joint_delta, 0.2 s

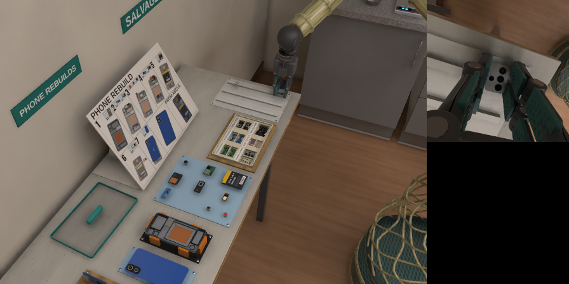R joints 129 41 42 107 -67 -64 -31, 723 -233 879, 1 0 -100, -99 17 -1, 26. Torso joints 521. Base. Camera 719 1119 1904, 14 -70 -70, -98 -20 0

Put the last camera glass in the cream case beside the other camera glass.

R500500503499500497502496 B500500500
